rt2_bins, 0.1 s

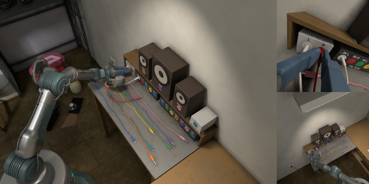R 671 541 57, 93 16 -33, 22 -97 13, 9. Base. Camera 456 -517 1167, 16 60 -78, 95 -30 -3

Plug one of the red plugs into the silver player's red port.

0 130 129 128 128 128 128 254 128 128 128
